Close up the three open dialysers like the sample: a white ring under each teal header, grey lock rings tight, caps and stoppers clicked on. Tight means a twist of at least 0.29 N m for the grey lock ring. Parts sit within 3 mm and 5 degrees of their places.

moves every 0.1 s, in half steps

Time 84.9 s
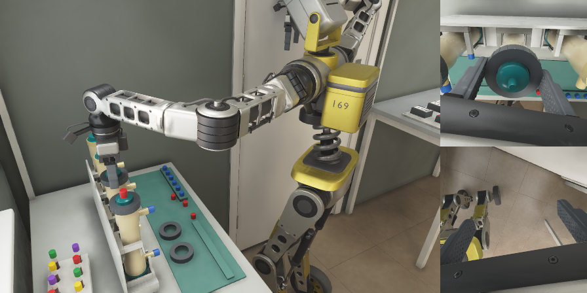C528 R575573603502600507546493588110e645533602 L434623428500600500471500596068e501570400

L502500499500534500500
L502500499500530500500
L502500499500518500500
hold
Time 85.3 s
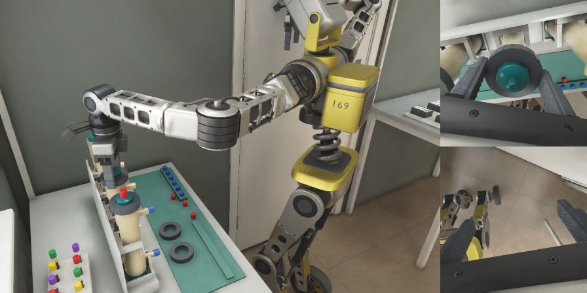C528 R575573603502600507546493588110e645533602 L434623428500600500491500600067e501570400

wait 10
L502500499500504500500
hold
hold
L501500497500504500513
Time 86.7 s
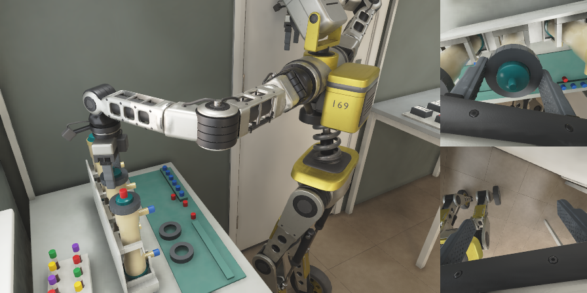C528 R575573603502600507546493588110e645533602 L434623428500600500492500600067e501570399

hold
L500500500
hold
L499492503
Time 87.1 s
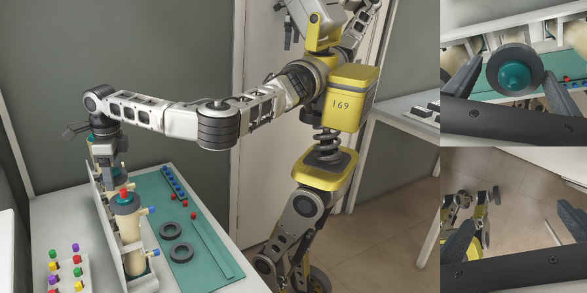C528 R575573603502600507546493589110e645533602 L434623427500600500493500600080e501570399

L500474500
L506456501500498500500
L515444505500494500500
L534452509500488500504
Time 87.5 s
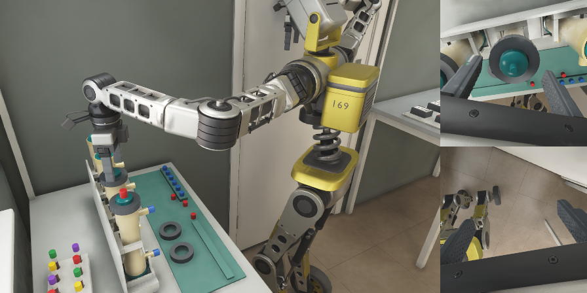C528 R575573603502600507546493588110e645533602 L436614428500600500492500600080e501569399

L559472515500478500500
L582498517500466500500
L599522518500456500500
L601548514502448499500
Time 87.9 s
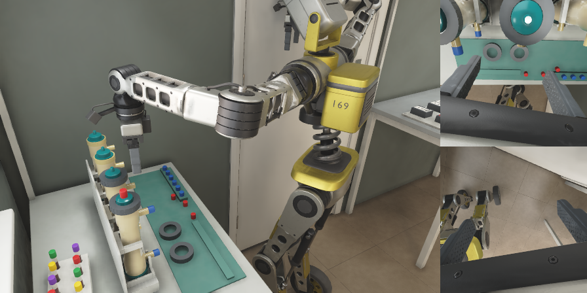C528 R575573603502600507546493588110e645533602 L449612431499600500473500596084e513560394

L590574505502442499500
L571592496502442499500e544474491
L551604487502444499500e521490496
L538610481502446499500e502500499
